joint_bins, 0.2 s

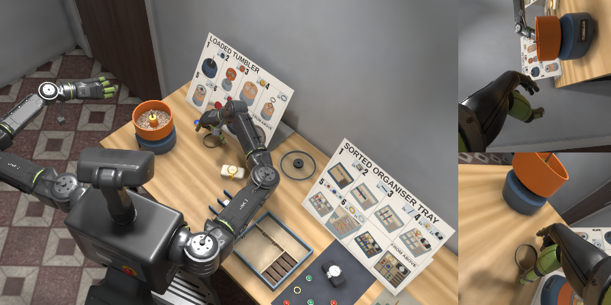R joints 80 12 -79 59 102 -65 -44, 564 39 38, 0 -1 -100, 9 100 -1, 72, tips 15 -12 123, 15 105 124, 6 43 76, -10 40 69, -21 38 65. L joints 94 94 -94 100 151 -35 -125, 502 423 176, 85 -1 -53, -13 97 -22, 37, tips 15 -21 125, 24 -73 126, 6 -73 125, -10 -40 66, -21 -39 59. Torso joints 317. Base. Camera -410 -534 1522, 51 26 -82, 44 -90 -1

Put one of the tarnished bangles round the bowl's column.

128 128 128 128 128 128 128 189 128 128 128 128 128 128 128 128 128 128 128 128 128 128 126 128 128 128 128 128 128 128 98 128 128 128 128 128 128 128 128 128 128 128 128 128 128 128 128 128 128 128
